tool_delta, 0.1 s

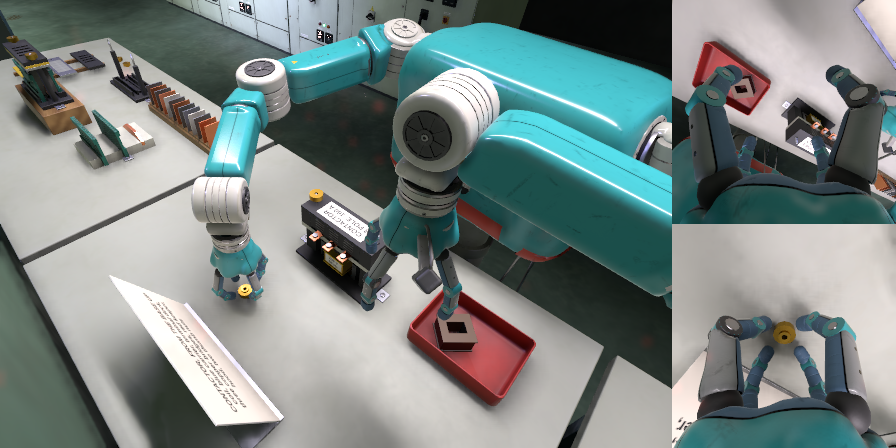R -156 565 404, 0 100 1, 72 1 -70, 40, tips 0 -27 122, 26 0 123, 0 26 123, -26 0 123. L 98 362 277, 1 100 0, -79 0 -62, 110, tips 0 62 123, 62 0 124, 0 -62 123, -62 0 123. Base. Camera 588, 2 70 71, 100 -3 0

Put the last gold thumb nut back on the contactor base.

R501500509500500500496t500503499i495500498m500495498r506500498 L500500500500500500499t500500500i501500500m500500500r500500500 B500500500
